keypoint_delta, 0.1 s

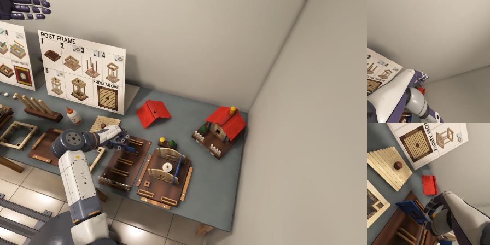R -220 692 351, 45 89 -7, 29 -7 96, 15, tips 15 32 124, 24 61 126, 6 62 126, -10 40 66, -21 39 59. L -365 224 475, 94 -1 -35, -33 -33 -88, 96, tips 15 12 123, 21 -106 124, 4 -106 125, -13 -107 122, -28 -104 102. Base. Camera 766, 2 83 55, 100 -3 0

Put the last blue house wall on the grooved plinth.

R500512500501500507497501493t500504500i500494500m500495500r500500500l500500500 L500500500 B500500500
